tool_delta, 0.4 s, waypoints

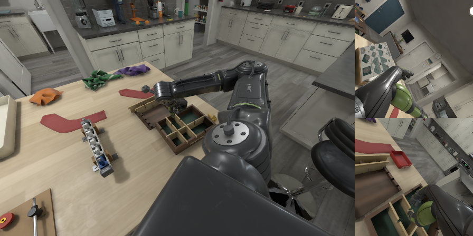R -10 478 486, 1 100 -2, 48 1 88, 16, tips 15 31 124, 24 62 126, 6 63 125, -10 41 66, -22 40 59. L -483 56 63, -25 -8 96, 97 -2 25, 96, tips 15 12 123, 21 -106 124, 4 -106 125, -13 -107 122, -28 -104 102. Base. Head -57 46. Camera 586, 0 72 69, 100 0 0

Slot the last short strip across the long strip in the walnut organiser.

R589530499499501440501t500500500i500501500m500500500r500500500l500500500 L500500500 B500500500
